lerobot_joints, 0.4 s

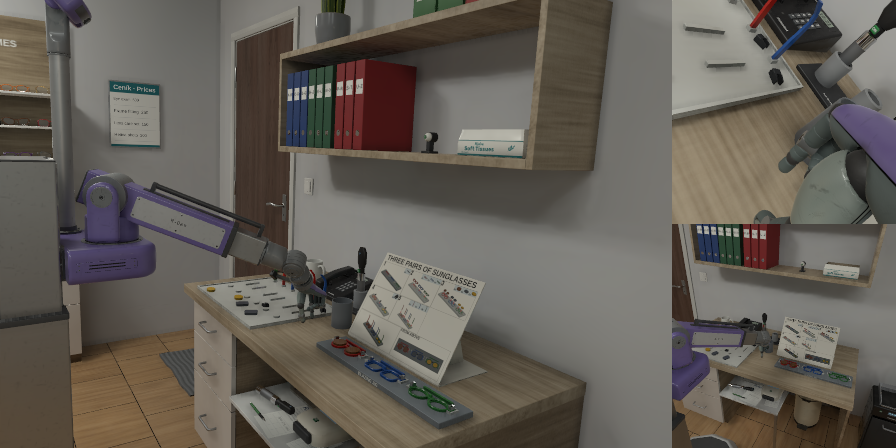R joints 27 69 74 38 -51 -72, 607 -170 59, 0 1 -100, 90 43 1, 21, tips 15 19 122, 15 73 123, 6 36 87, -9 31 78, -18 32 70. Torso joints 706. Base. Camera -260 -1534 618, 57 81 -15, 82 -57 4
{"j1.pos": 26.8, "j2.pos": 69.2, "j3.pos": 74.3, "j4.pos": 38.4, "j5.pos": -51.4, "j6.pos": -72.3, "grip.pos": 22, "thumb_x.pos": 15.2, "thumb_y.pos": 19.1, "thumb_z.pos": 121.5, "index_x.pos": 15.0, "index_y.pos": 73.2, "index_z.pos": 122.9, "middle_x.pos": 6.3, "middle_y.pos": 36.1, "middle_z.pos": 86.7, "ring_x.pos": -8.7, "ring_y.pos": 31.0, "ring_z.pos": 77.8, "little_x.pos": -18.2, "little_y.pos": 31.8, "little_z.pos": 69.8, "t1.pos": 705.6, "forward.pos": 0.0, "left.pos": 0.0, "turn_left.pos": 0.0}

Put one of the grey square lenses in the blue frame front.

{"j1.pos": 17.3, "j2.pos": 67.8, "j3.pos": 43.7, "j4.pos": 40.1, "j5.pos": -53.6, "j6.pos": -78.3, "grip.pos": 25, "thumb_x.pos": 15.2, "thumb_y.pos": 17.5, "thumb_z.pos": 121.7, "index_x.pos": 14.9, "index_y.pos": 76.9, "index_z.pos": 123.0, "middle_x.pos": 6.3, "middle_y.pos": 36.3, "middle_z.pos": 87.6, "ring_x.pos": -8.8, "ring_y.pos": 30.9, "ring_z.pos": 76.8, "little_x.pos": -17.8, "little_y.pos": 32.4, "little_z.pos": 70.4, "t1.pos": 705.6, "forward.pos": -0.1, "left.pos": 0.0, "turn_left.pos": 0.0}
